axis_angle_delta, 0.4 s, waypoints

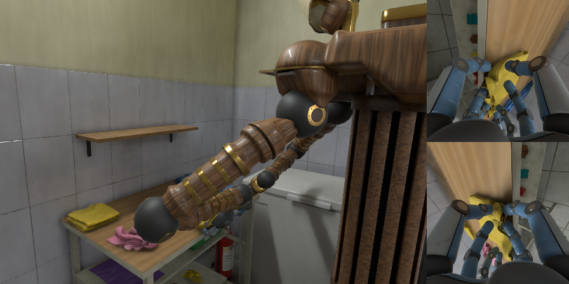R 518 -83 39, 70 14 -70, -50 79 -35, 36, tips 0 -28 179, 27 0 178, 0 28 178, -26 0 178. L 515 68 39, 70 -14 -70, 50 79 34, 45, tips 0 33 179, 32 0 179, 0 -32 179, -32 0 179. Base. Camera -109 901 592, 57 -80 -17, -81 -58 3

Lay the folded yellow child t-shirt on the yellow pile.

right position: 0.6 0.0 0.0; rotation: -0.20 -0.88 0.44 0.1; gripper: 3.6; index: 0.0 0.0 -0.1; middle: 0.0 0.0 0.0; ring: 0.0 0.0 0.0
left position: 0.6 -0.1 0.1; gripper: 4.5; thumb: 0.0 0.0 0.0; index: 0.0 0.0 0.0; middle: 0.0 0.0 0.0; ring: 0.0 0.0 0.0
base: 0.0 0.0 0.0
